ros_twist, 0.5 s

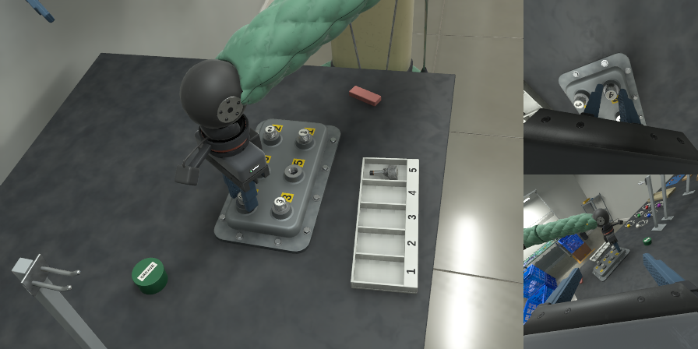R 814 -271 285, 47 84 -27, 80 -54 -27, 110. L 998 70 62, 0 0 -100, -49 -87 0, 29. Camera 1469 388 718, -58 -34 -74, -35 92 -15

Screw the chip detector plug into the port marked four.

right_twist: {linear: {x: 0.000, y: 0.000, z: 0.000}, angular: {x: 0.00, y: 0.00, z: 0.00}}
right_gripper: {position: 0.110}
left_twist: {linear: {x: 0.000, y: -0.001, z: 0.000}, angular: {x: 0.00, y: 0.00, z: 2.09}}
left_gripper: {position: 0.029}
